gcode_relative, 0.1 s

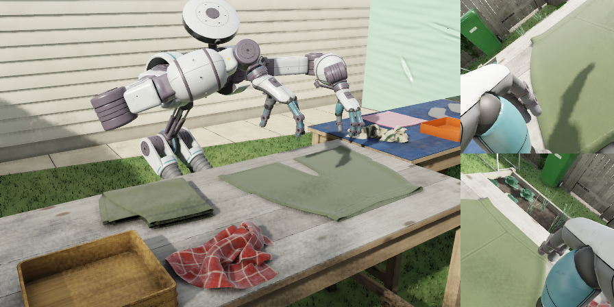R 721 -244 1026, -3 8 -100, 100 4 -2, 119, tips 21 -14 152, 30 130 154, 6 130 155. L 691 266 894, 0 0 -100, -94 35 0, 55, tips 21 -20 153, 30 -96 154, 6 -96 155. Base. Camera 1473 -1285 1383, -65 69 -33, 73 68 -2

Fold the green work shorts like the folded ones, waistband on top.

T1 G91 G1 X2.6 Y0.1 Z0.0 A-0.7 B-0.2 C-0.2 S119.0
